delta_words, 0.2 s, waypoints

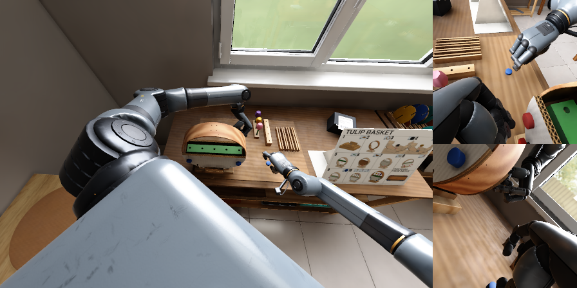R 264 666 311, -2 92 38, -35 -36 86, 20, tips 17 21 107, 26 71 109, 6 44 75, -13 40 67. L 112 601 411, -35 75 -56, -91 -42 1, 0, tips 24 -44 81, 24 -48 124, 6 -44 75, -13 -40 67. Base. Head 40 58. Camera 735, 0 84 54, 100 0 0

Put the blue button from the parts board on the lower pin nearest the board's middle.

R right 9 down 3 away 10 tipnear 6 tipleft 1 open 1t500500500i500500500m500500500r500500500 L away 3 tipaway 0t501500500i500501500m500500500r500500500 B500500500 E499500
